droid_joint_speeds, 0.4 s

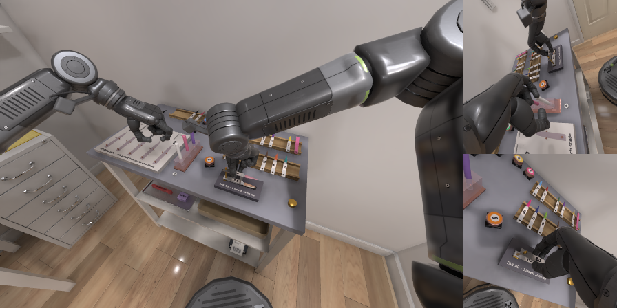R joints 132 18 -118 115 91 -81 124, 433 -73 74, -14 5 -99, 82 -56 -15, 10, tips 14 34 125, 24 58 126, 6 60 126, -10 41 63, -21 40 57. L joints 99 42 -75 80 121 -82 -54, 523 155 140, 0 -6 -100, 6 100 -6, 13, tips 17 -27 106, 18 -67 107, 7 -43 74, -9 -40 66, -21 -39 59. Torso joints 210. Base. Head -8 38. Camera 141 -11 448, 70 -11 -71, -14 -99 2

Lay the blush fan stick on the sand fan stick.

[0.03, -0.06, -0.06, 0.15, -0.24, 0.00, 0.19, 1.00, 0.000, 0.000, 0.000, 0.000, 0.000, 0.000, 0.000, 0.000, 0.000, 0.000, 0.000, 0.000, 0.000, 0.000, 0.000, 0.00, 0.00, 0.00, 0.00, 0.00, 0.00, 0.00, 0.87, 0.000, 0.000, 0.000, 0.000, 0.000, 0.000, 0.000, 0.000, 0.000, 0.000, 0.000, 0.000, 0.000, 0.000, 0.000, 0.000, 0.000, 0.000, 0.000, 0.00, 0.00]
